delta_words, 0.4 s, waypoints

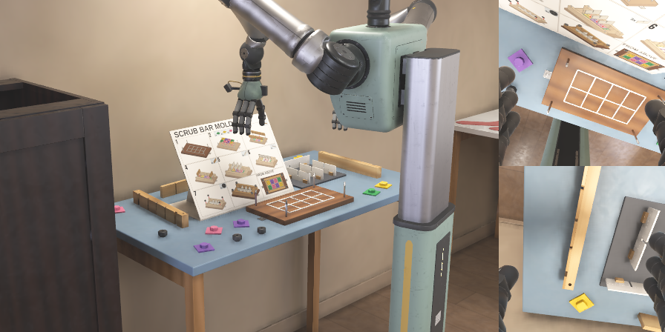R 373 611 2652, 0 100 0, -55 0 -84, 117, tips 0 -68 146, 23 66 147, 0 66 147, -23 66 147. L 6 520 2222, 0 100 0, 49 0 87, 116, tips 0 68 145, 23 -66 147, 0 -66 147, -23 -66 147. Base. Camera 1638, 0 28 96, 100 1 0

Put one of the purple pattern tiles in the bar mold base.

R down 17 tipaway 0 close 28t500512500i500482500m500482500r500482500 L left 40 up 1 near 107 ccw 9 close 27t500488500i500517500m500517500r500517500 B500500500
